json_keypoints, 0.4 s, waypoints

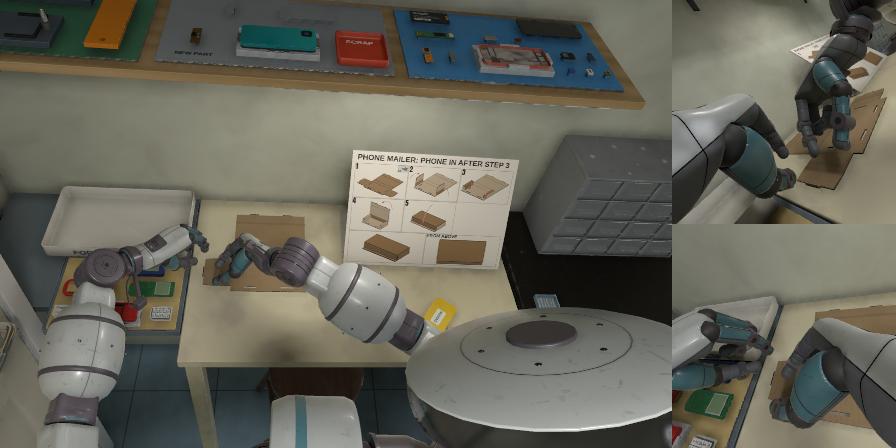R 656 379 46, -15 70 -70, 98 3 -19, 20, tips 21 30 153, 22 86 155, 9 54 93. L 695 438 58, 42 -39 -82, -60 56 -57, 8, tips 21 -38 153, 24 -78 155, 9 -54 93. Base. Camera -101 236 1122, 65 -10 -75, -2 -99 11
{"right": {"points": [674.6, 294.6, 129.6, 636.7, 378.2, 49.9, 675.8, 379.3, 42.4], "thumb": [21.5, 30.1, 153.0], "index": [22.3, 86.5, 154.8], "middle": [8.5, 54.2, 93.0]}, "left": {"points": [644.7, 484.2, 156.3, 686.5, 445.8, 49.6, 703.2, 430.1, 65.5], "thumb": [21.0, -37.9, 153.4], "index": [23.5, -77.8, 155.2], "middle": [8.7, -54.5, 92.9]}, "base": [0.0, 0.0, 0.000]}

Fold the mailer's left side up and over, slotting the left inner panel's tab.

{"right": {"points": [665.3, 295.2, 119.8, 626.6, 378.6, 40.1, 665.7, 380.0, 32.6], "thumb": [21.6, 29.8, 153.1], "index": [22.0, 86.1, 154.8], "middle": [8.5, 54.2, 93.1]}, "left": {"points": [638.3, 478.9, 141.1, 680.2, 440.5, 34.5, 696.8, 424.9, 50.3], "thumb": [21.2, -37.7, 153.4], "index": [22.7, -78.1, 155.2], "middle": [8.7, -54.5, 93.0]}}
